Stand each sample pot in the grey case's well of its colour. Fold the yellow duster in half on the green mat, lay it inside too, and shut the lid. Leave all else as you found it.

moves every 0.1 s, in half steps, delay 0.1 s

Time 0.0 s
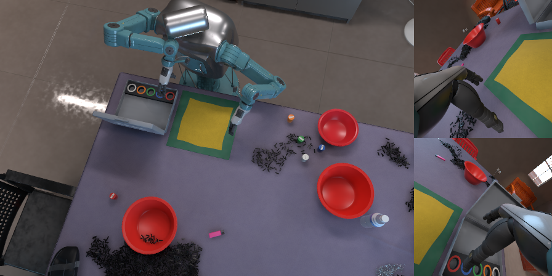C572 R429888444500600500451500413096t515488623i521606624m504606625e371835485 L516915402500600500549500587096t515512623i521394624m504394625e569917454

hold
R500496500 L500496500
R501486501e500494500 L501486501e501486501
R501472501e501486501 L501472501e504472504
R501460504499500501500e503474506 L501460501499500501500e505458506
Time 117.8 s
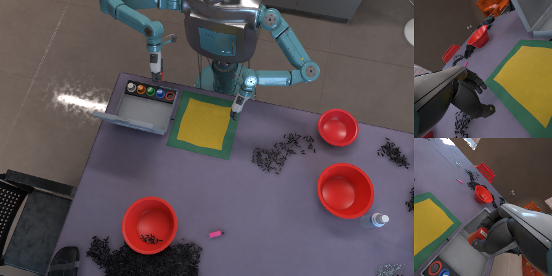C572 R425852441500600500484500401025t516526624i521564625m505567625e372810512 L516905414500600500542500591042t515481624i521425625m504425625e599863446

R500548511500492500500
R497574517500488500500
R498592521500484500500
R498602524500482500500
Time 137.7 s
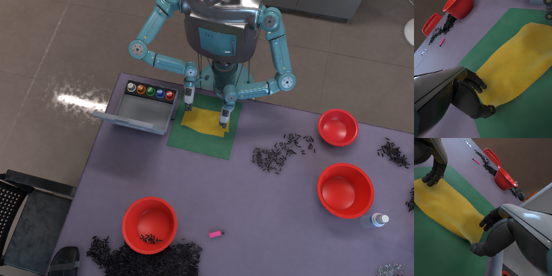C572 R455933438500600499474499403044t515517624i521576625m504576625e394859480 L501942419507597523526476593045t515483624i521423625m504423626e576884447

hold
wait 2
L500502500
hold
L500504500
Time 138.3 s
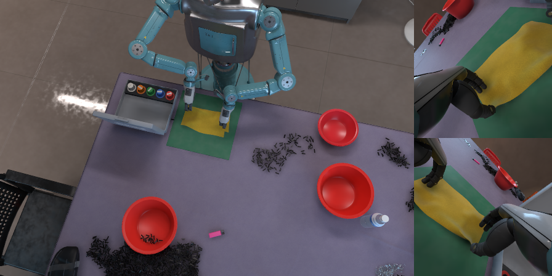C572 R455933438500600499474499403044t515517624i521576625m504576625e394859480 L501942419507597523526476594045t515483624i521423625m504423626e576884447

hold
L500502500
L501502504
L504504510
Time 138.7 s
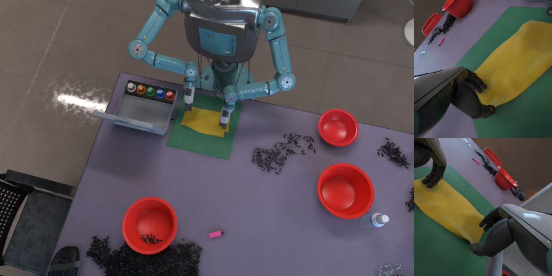C572 R455933438500600499474499403044t515517624i521576625m504576625e394859480 L501943420507597523526476594045t515483624i521423625m504423626e576885448

L507504513
L508504514
L509504516
L508504517
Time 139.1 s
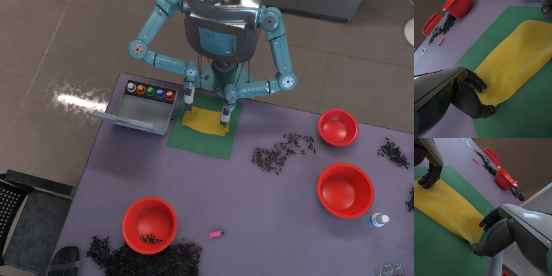C572 R455933438500600499474499403044t515517624i521576625m504576625e394859480 L502943422506597523526477594045t515483624i521423625m504423626e578885449

L508504517i500501500
L508504517
L509504516
L509504516
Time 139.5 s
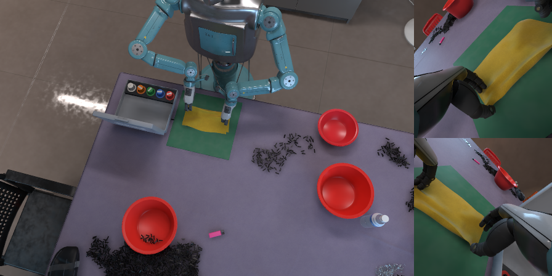C572 R455933438500600499474499403044t515517624i521576625m504576625e394859480 L504943425506597522526477594045t515483624i521423625m504423625e580885450

L508504514
hold
hold
Li500502500
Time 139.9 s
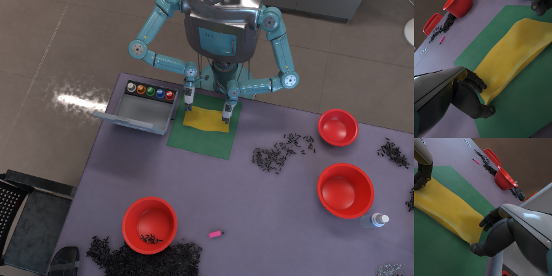C572 R455933438500600499474499403044t515517624i521576625m504576625e394859480 L505943427506597522526477594045t515483624i521423625m504423625e581886451

Lm501500500
R500502500 L500494503
R501504499500498500500 L500478503
R501508499500496500500 L497470500496498501500i499500500
R501508499500496500500 L494474500487496504500i500499500
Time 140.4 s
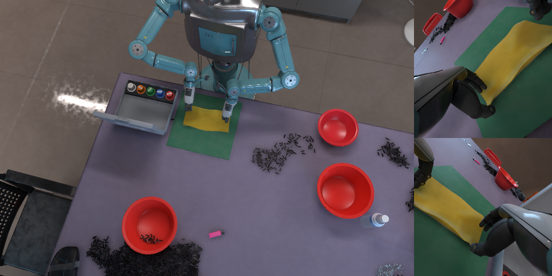C572 R455933438500600499476499403044t515517624i521576625m504576625e394860480 L505939427506597522526478594044t515483624i521425625m505424625e581885450

R501510499500496500500 L491482503480494505500m499500500
R503508497500494500500 L490488504474492505500
R502508496 L490492504474492505500
R500506497500496500500 L491494503480494505500
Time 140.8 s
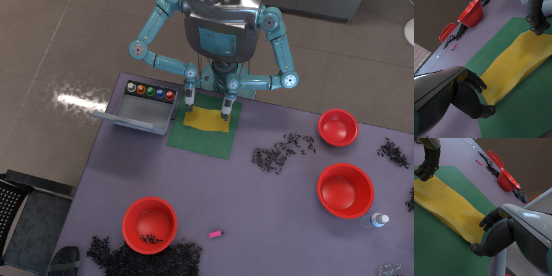C572 R455935437500600499479499402044t515517624i521576625m504576625e394860480 L503937427502600505521495598044t515483624i521424625m504424625e581887453

hold
L499500501496498501500
hold
hold
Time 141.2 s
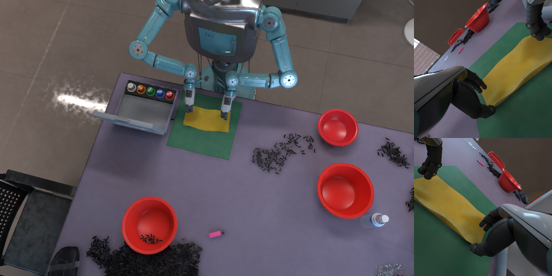C572 R455936437500600499480500402044t515517624i521576625m504576625e394860480 L502936427500600500519500598044t515483624i521424625m504424625e581888454

hold
R500516497 L499514499
R499544493499498501500 L499540499497500500500
R497552494 L500550500
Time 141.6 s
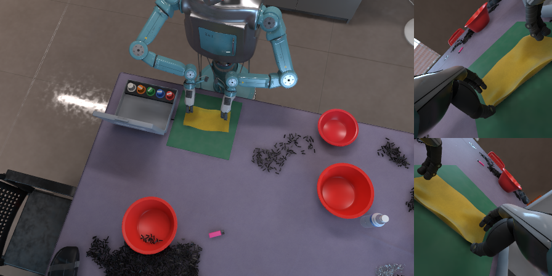C572 R455940436500600499480499402044t515517624i521576625m504576625e395862480 L502940427500600499519501598044t515483624i521424625m504424625e580889455

R499536496500498500500 L500536500
R500518500 L500520500
R500510500 L500510500
R500506500 L500506500
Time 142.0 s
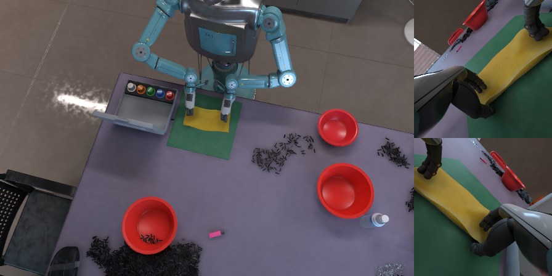C572 R455945436500600499481499402044t515517624i521576625m504576625e397865481 L502945427500600498519502598044t515483624i521424625m504424625e580891456

R501506501500500500500m500501500 L501508501
L501506501
Li500499500m501499500
Lt501500500
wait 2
Rt500505500i500495500m500495500 Lt500495500i500505500m500505500
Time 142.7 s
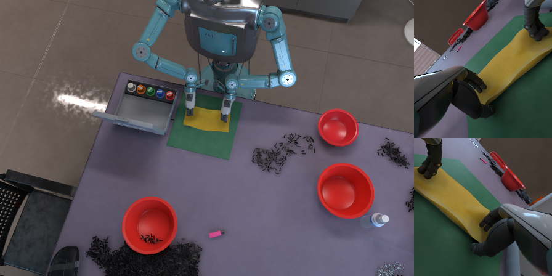C572 R455945436499600499481499402044t515517624i521576625m504576625e397865481 L502945427500600498519502598044t515482624i521424625m504423625e580891456

R499506501t500511500i500489500m500489500 Lt500489500i500511500m500511500
Rt500512500i500489500m500489500 Lt500488500i500512500m500511500
Rt501512500i500489500m500488500 Lt500488500i500513500m500511500
Rt501514499i500490500m500490500 Lt501488500m500511500
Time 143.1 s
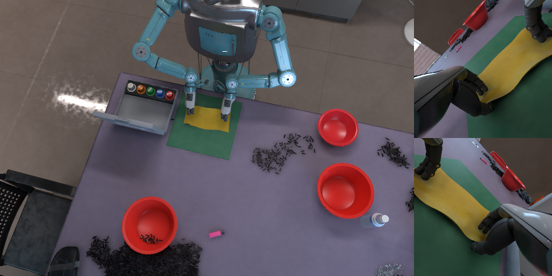C572 R455945437500600499481499402029t514521625i521565625m504565625e397865481 L502945427500600499519501598027t514476625i521435626m504435625e580891456

R497506497t501515499i500495500m500495500 L500506497t501487499i500506499m500504500
R499504496i500495500m500496500 L502506496t501492499i500505499m500505500
Rt501516496i499492498m501496499 Lt501489499i500503500
Rt503527490i499483493m501490496 L502504496t502484496i499507498m500504499
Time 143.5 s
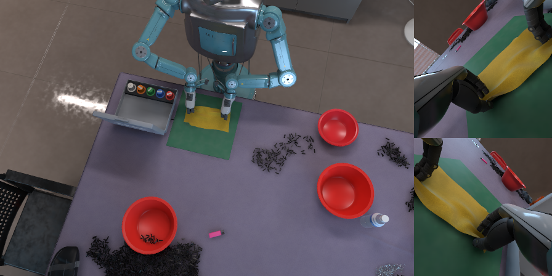C572 R455945436500600499481499402009t515534624i521557625m504558625e397865481 L501945427500600499520501598016t514473626i521442625m504442625e580891456

Rt504529486i498479490m501488495 L502502496t503470489i499515494m500507496
R500502500t503521490i499485493m500492496 Lt504468486i499518492m500510495
R499504501t502519492i498487495m500495498 L501502499t502481492i499512495m500507498
Rt501516494i496489496m500497499 L501504499t501483493i499510496m500505499
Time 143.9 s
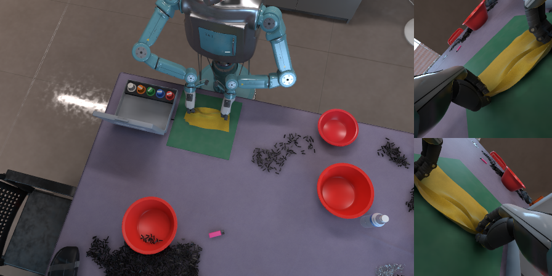C572 R455945436500600499481499402000t516540622i523553624m504551622e397865481 L502945427500600499519501598000t516460623i522446624m504445624e580891456

Rt501513496i497490497m500497500 Lt501485495i498509497
R497506500t501509497i498492497m500498500 L500506500t501489496i500508498m500503499
Rt501506498i499494498m500499500 Lt500492497i500505498
R497506500t501504499i499495499m500499501 Lt500495498i500504499m500502500
Rt501502500i499497500m500500501 Lt500496499i500502499m500501500
Rt500501500i499498500 Lt499498500i500501500
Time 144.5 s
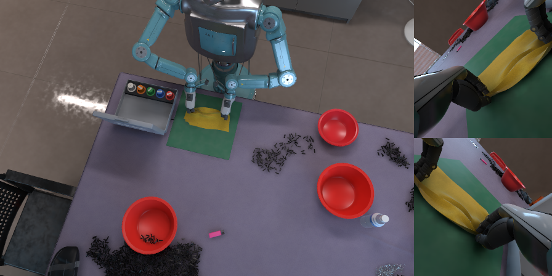C572 R455945436500600498481499402000t515538623i521552625m504551624e397865481 L501945427500600498519502598001t516462623i521447624m504445624e580891456

Rt501501500 L501506501t499499500
R496508501 L501508501i500500501m500500501
Rt501501500i500499500 Lt499500500i500499500
Rt501501500
Rt501500500m500501501 L501508501i500499500
hold
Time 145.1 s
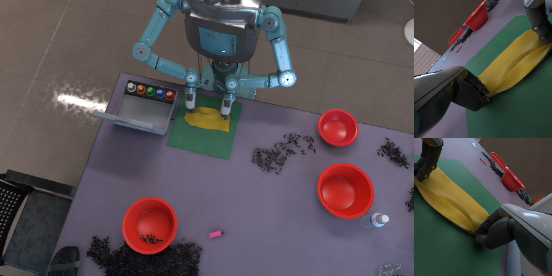C572 R455945436500600498481498402000t515536624i521551625m504550625e397865481 L501945427500600498519502598002t516463624i521446625m504446625e580891457

L501506501t499500500
hold
Ri500501500
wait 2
R497500503t501504499i500498499m500499500e503486492 L503498500t500497499i500501500m500501500
R499490501t501508498i499495498m500498499 L503488500t500492498i500504499m500502499
R500482500t502513496i499492497m500497498 L500482500t501487496i499507497m500504498
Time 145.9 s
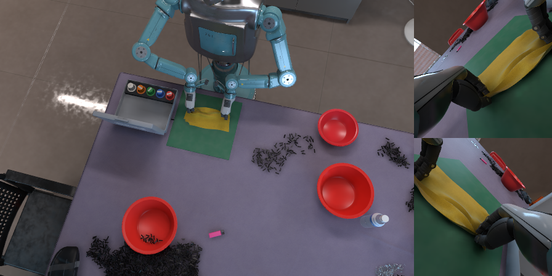C572 R455944436500600499481499402000t515537624i521551625m504550625e397863479 L502944427500600499519501598001t516462624i521446625m504446625e580891456

R500476500 L499476501i499507497
R499466499 L500464500
R500452497 L500452497
R500436497 L499438499
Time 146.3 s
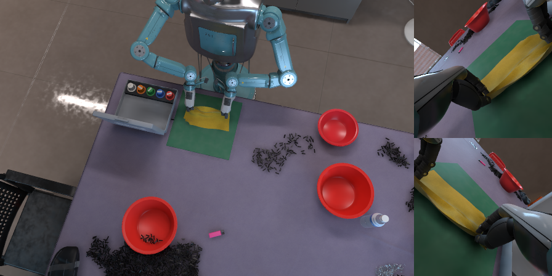C572 R455937436500600499481499402000t515538624i521551625m504550624e395859479 L502937427500600499519501598000t515461624i520446625m504446625e580889455

R499424499 L499424499e495482474
R499418499 L500418497e491478470
R500418494 L499418496e487478471
R499420490 L497420491e483478472
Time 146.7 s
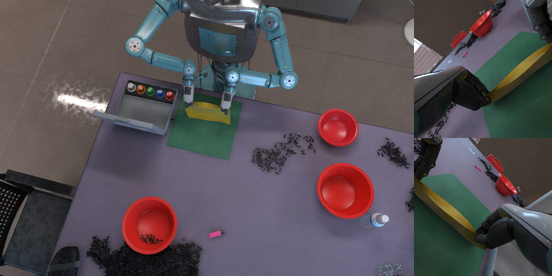C572 R455920435500600499481499402000t515538624i521551625m504550624e392849478 L502920426500600499519501598000t515461624i520446625m504446625e579885449

R498426486 L496426487e481478471
R498442486 L496442484
R498458486 L498458486
R499478493 L499478493
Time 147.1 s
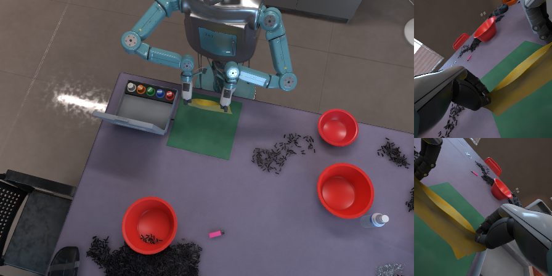C572 R454907432500600499481499402000t515538624i521551625m504550624e391841478 L501907423500600499519501598000t515461624i520446625m504446625e576881444

hold
L499500499
hold
hold
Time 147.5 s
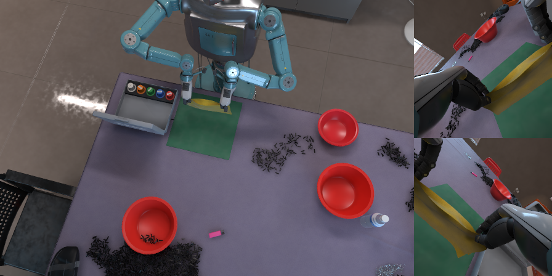C572 R454906432500600499481499402000t515538624i521551625m504550624e391841478 L501906423500600499519501598000t515461624i520446625m504446625e575881444

hold
hold
hold
hold
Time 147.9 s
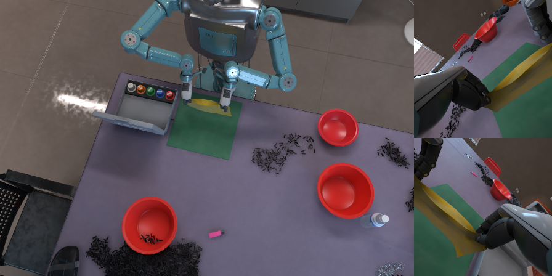C572 R454906432500600499481499402000t515538624i521551625m504550624e391841478 L501906423500600499519501598000t515461624i520446625m504446625e575881444

hold
hold
hold
hold
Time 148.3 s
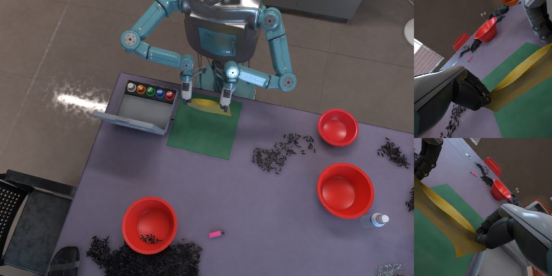C572 R454906432500600499481499402000t515538624i521551625m504550624e391841478 L501906423500600499519501598000t515461624i520446625m504446625e575881444

hold
hold
hold
hold
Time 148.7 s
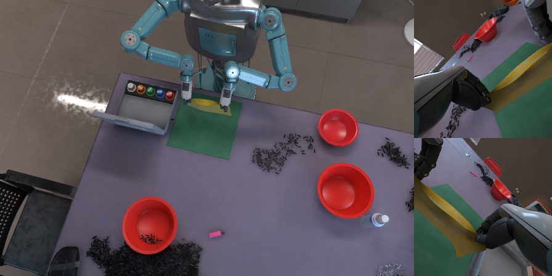C572 R454906432500600499481499402000t515538624i521551625m504550624e391841478 L501906423500600499519501598000t515461624i520446625m504446625e575881444

hold
hold
hold
hold
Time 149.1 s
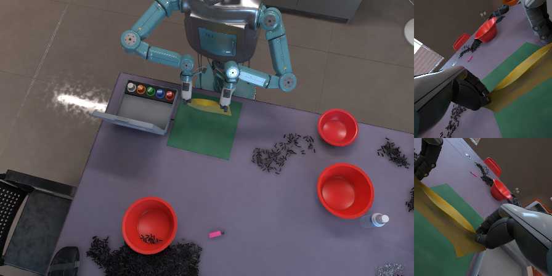C572 R454906432500600499481499402000t515538624i521551625m504550624e391841478 L501906423500600499519501598000t515461624i520446625m504446625e575881444

hold
hold
hold
hold
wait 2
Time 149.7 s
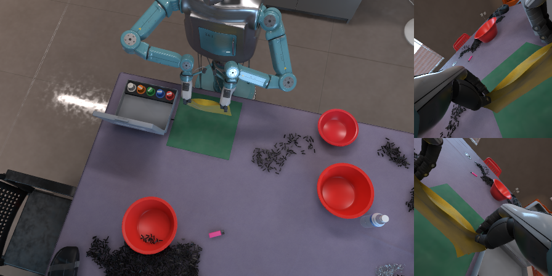C572 R454906432500600499481499402000t515538624i521552625m504550624e391841478 L501906423500600499519501598000t516461624i520446625m504446625e575881444

hold
hold
hold
hold
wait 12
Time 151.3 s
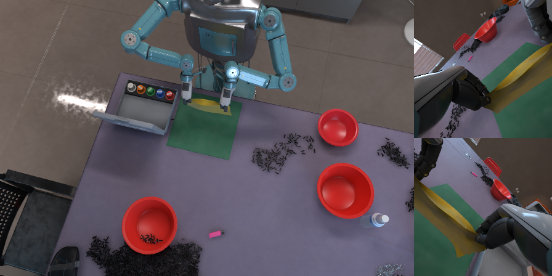C572 R454906432500600499481499402000t515538624i521552625m504550624e391841478 L501906423500600499519501598000t516461624i520446625m504446625e575881444

hold
hold
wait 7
B500496500
B500487501
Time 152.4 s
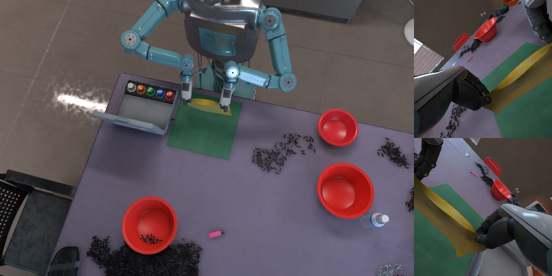C572 R454906432499600499481499402000t515538624i521552625m504550624e390841478 L501906423500600499519501598000t516461624i520446625m504446625e575881444

B500477502
B500467502
R497500500 B500458502
B501450503
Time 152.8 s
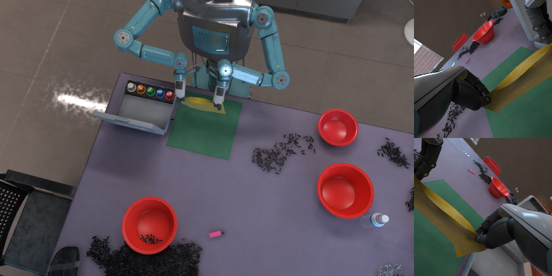C572 R442906436499600499482499402000t515538624i521552625m504550624e377841481 L488906427500600499519501598000t516461624i520446625m504446625e562881449

B501444504
B501439504
B500436504
B500435504
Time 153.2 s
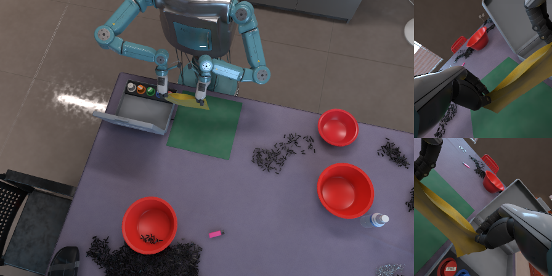C572 R417906442500600499483499401000t515538624i521552625m504550624e352841487 L463906434500600499518501598000t516461624i520446625m504446625e538881457

B501435504
B501437504
B501440503
B500445503
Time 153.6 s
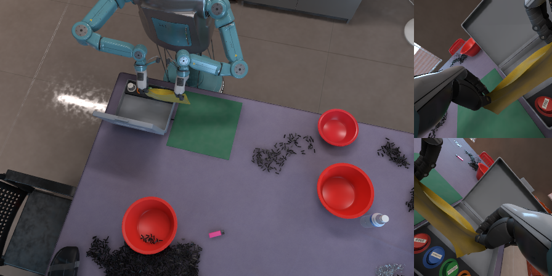C572 R390906449500600499484499401000t515538624i521552625m504550624e325841493 L437906441500600499516501599000t516461624i520446625m504446625e511881465

B500451503
B500459503
B501468502
B501478501
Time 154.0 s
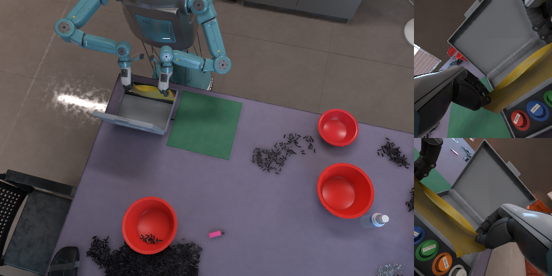C572 R373906454500600499485499401000t515538624i521551625m504550624e307841497 L419906446500600499516501599000t516461624i520446625m504446625e493881470

B500488501
hold
hold
hold
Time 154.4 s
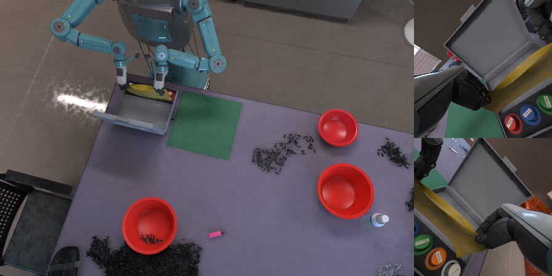C572 R370906454500600499485499401000t515538624i521551625m504550624e305841497 L417906447500600499515501599000t516461624i520446625m504446625e491881471

hold
hold
hold
hold
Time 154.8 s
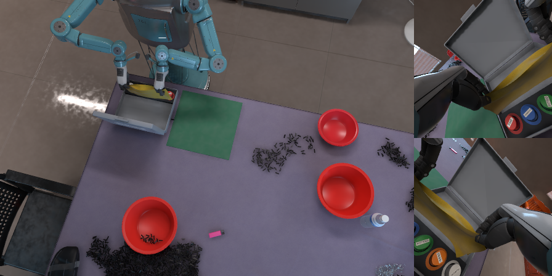C572 R370906454500600499485499401000t515538624i521551625m504550624e305841497 L417906447500600499515501599000t516461624i520446625m504446625e491881471

hold
hold
hold
hold
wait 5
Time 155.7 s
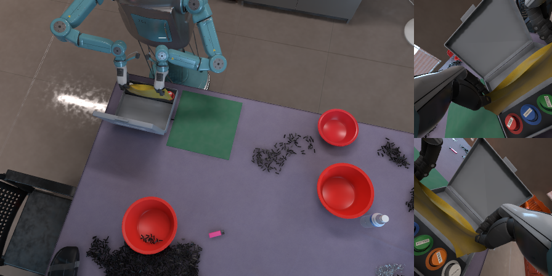C572 R370906454500600499485499401000t515538624i521551625m504550624e305841497 L417906447500600499515501599000t516461624i520446625m504446625e491881471

hold
R489498483500502500500 L488498478500502500500
R477496464500506500500 L476496454500506500500
R467494446500508500500 L466494434500508500500
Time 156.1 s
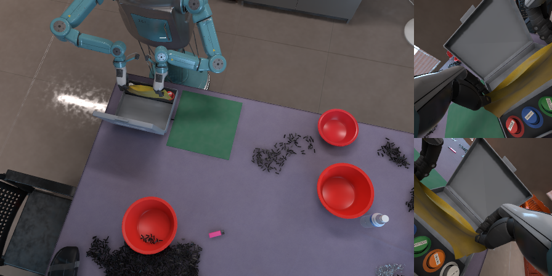C572 R368906451500600499483499401000t515538624i521551625m504550624e304840498 L414906442500600499517501598000t516461624i520446625m504446625e489880469

R463494436500510500500 L460494422500510500500
R462498429500508500500 L461498416500508500500
R466504425500506500500 L465504415499506501500
R472510423 L468510415499504501500e468480480
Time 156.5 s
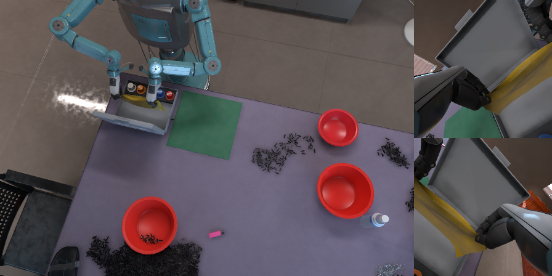C572 R360906436499600500477500403000t515538624i521551625m504550624e305839497 L406905425501600499523501597000t516461624i520446625m504446625e481876465

R476516421497502500500 L473516418
R479524424 L479524421499502501500
R483532434 L484534433
R493544469 L493544466
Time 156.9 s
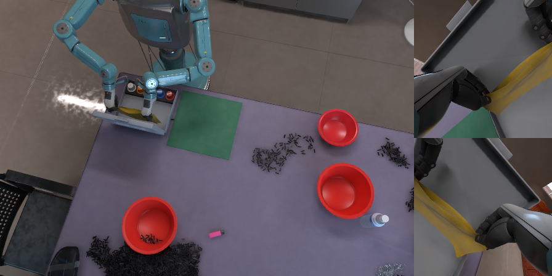C572 R355910420500600499476499403000t515538624i521551625m504550624e310842494 L401910409500600499524500597000t516461624i520446625m504446625e474874462

R503556503 L500556503
R508558526 L506558527
R509554536500500500500 L510554537
R510552540 L511552541
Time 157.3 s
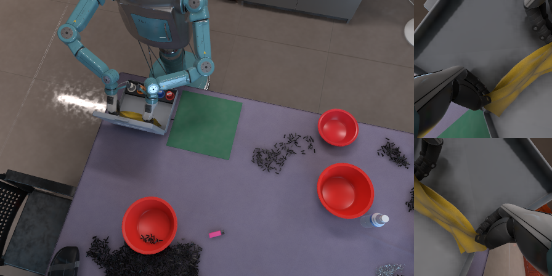C572 R356922424500600499476499403000t515538624i521551625m504550624e311848494 L402922412500600499524501597000t516461624i520446625m504446625e476879466

R511552544 L510552543e522524521
R511552544 L511552541
R510552543t502512496 L513554543
R511552544 L511552544
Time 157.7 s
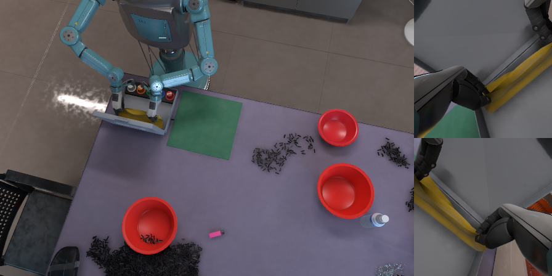C572 R359933433500600499476499403000t515538624i521551625m504550624e310855497 L405933421500600499524501597000t516461624i520446625m504446624e480885471

R512550546 L511550544
R511540541 L510540543
R508530539 L510532540
R507522534 L507522534
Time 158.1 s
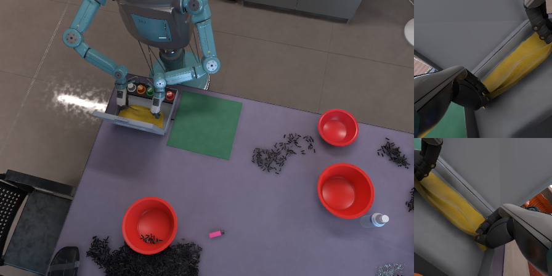C572 R361942442500600499476499403000t515538624i521551625m504550624e310861499 L407942430500600499524502597000t516461624i520446625m504446624e484889477

R507518529 L507516529
R505510517 L505508517
L504504507
L501502501
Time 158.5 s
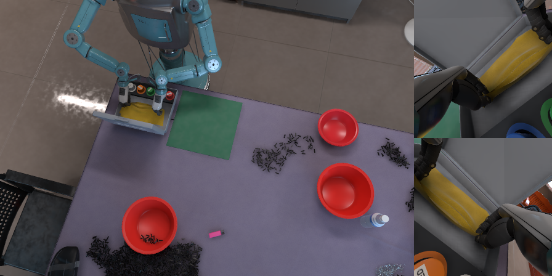C572 R362944446500600499476499403000t515538624i521551625m504550624e309863500 L408944434500600499524501597000t516461624i520446625m504446624e485891479

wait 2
R500500503t502509497i500494498m500499500 Lt501492497i500504498m501500499
Rt501499499i500505500m500509501 L500500503t500506500i501492501m500489501
R500500503t501487501i500517501m500517501 Lt499521501i501479501m500479501
R500500503t500483501i500518501m500520501 L501500504t499527501i500474501m500476501
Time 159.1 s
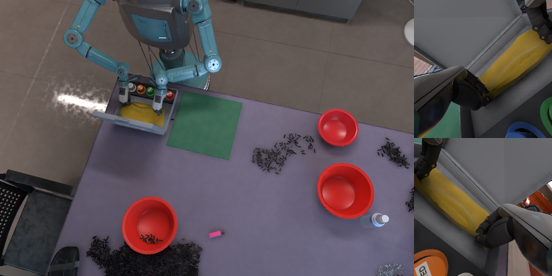C572 R362944446500600499476499403001t515538623i521553625m504554625e309863500 L408944435500600499524501597006t516462623i521443625m504441625e485891479

R500500503i500516500m500515500 Li500480500m500482500
R501500504 L501498504
R504498510t500497500 L502494514e507496499
R505492517 L505486523
